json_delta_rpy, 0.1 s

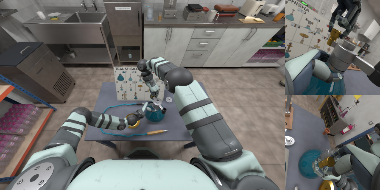R 503 -73 937, 0 0 -100, -77 -63 0, 19, tips 13 17 104, 12 60 106, 5 36 62, -8 33 55. L 453 -97 847, 9 -97 -22, -100 -9 0, 50, tips 14 -11 105, 18 -71 106, 4 -76 105, -11 -86 102. Base. Head 0 55. Camera 128 1 1458, 57 0 -82, 0 -100 0

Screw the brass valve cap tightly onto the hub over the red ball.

{"right": {"rotation": {"roll": 0.0, "pitch": 0.0, "yaw": -2.5}, "grip": 0.18, "thumb": {"thumb_x": 0.0, "thumb_y": -1.5, "thumb_z": 0.0}}, "left": {"grip": 0.44}}
